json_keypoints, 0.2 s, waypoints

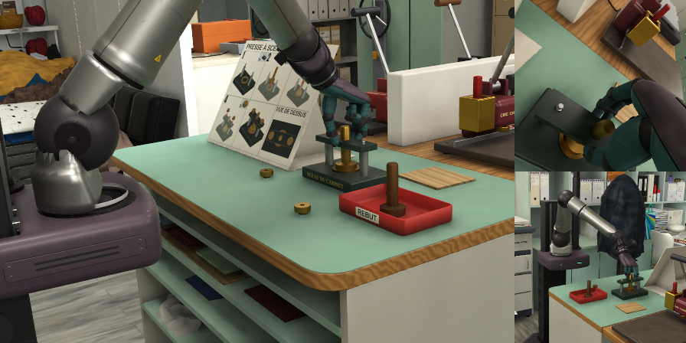R 606 176 93, 0 0 -100, 99 10 0, 34, tips 15 22 124, 23 71 125, 7 71 126, -10 42 56, -22 42 51. Camera -53 -908 382, 38 89 -27, 91 -41 -7
{"arm": {"points": [605.7, 175.3, 213.0, 579.4, 173.2, 92.9, 633.0, 178.6, 93.1], "thumb": [15.1, 22.3, 124.2], "index": [23.3, 71.1, 125.1], "middle": [6.8, 71.2, 125.6], "ring": [-9.7, 42.3, 56.1], "little": [-21.9, 41.8, 50.6]}}

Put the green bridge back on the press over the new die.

{"arm": {"points": [606.7, 176.3, 212.3, 574.3, 172.7, 92.5, 637.9, 179.4, 92.2], "thumb": [15.2, 15.6, 124.4], "index": [23.4, 77.5, 125.3], "middle": [6.5, 77.0, 125.9], "ring": [-9.8, 42.1, 56.4], "little": [-21.3, 41.0, 51.3]}}
